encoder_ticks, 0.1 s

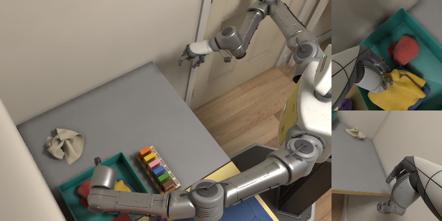R joints 51 73 -59 142 26 -65 73, 571 -184 118, 29 9 -95, 90 31 31, 34, tips 13 16 134, 16 86 135, 7 47 80, -11 43 71. L joints 86 66 -102 45 -68 75 -139, 706 482 79, -34 -38 -86, -58 -64 51, 0, tips 18 -48 132, 25 -63 135, 6 -62 135, -11 -59 131. Torso joints 577. Base. Camera 452 919 1504, 9 -52 -85, -96 -26 6
2623,2873,1380,3666,2341,1310,2881,34,13,16,134,16,86,135,7,47,80,-11,43,71,3031,2795,893,2559,1272,2900,467,0,18,-48,132,25,-63,135,6,-62,135,-11,-59,131,577,0,0,2048

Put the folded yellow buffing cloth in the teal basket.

2622,2873,1380,3666,2341,1310,2882,34,13,16,134,16,86,135,7,47,80,-11,43,72,3011,2770,900,2488,1295,2919,427,0,19,-61,127,24,-54,132,6,-59,133,-11,-59,131,577,0,0,2048
